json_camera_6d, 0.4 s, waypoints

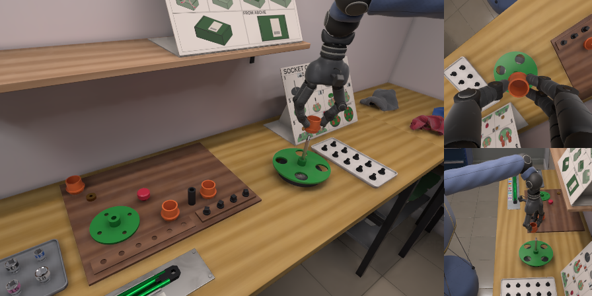R 267 -83 792, -6 84 54, -100 -7 -1, 29, tips 0 -27 176, 15 25 178, -15 24 178. Base. Camera 574, 6 -83 -55
{"arm": {"position": [0.267, -0.083, 0.792], "rotation": [-0.035, 0.542, -0.840, -0.997, -0.072, -0.006], "gripper": 0.029, "thumb": [0.000, -0.027, 0.176], "index": [0.015, 0.025, 0.178], "middle": [-0.015, 0.024, 0.178]}, "base": [0.000, 0.000, 0.000]}

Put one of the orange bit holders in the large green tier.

{"arm": {"position": [0.288, -0.139, 0.854], "rotation": [-0.078, 0.544, -0.835, -0.995, -0.088, 0.035], "gripper": 0.015, "thumb": [0.000, -0.018, 0.172], "index": [0.015, 0.017, 0.175], "middle": [-0.015, 0.016, 0.176]}, "base": [-0.001, 0.000, 0.000]}
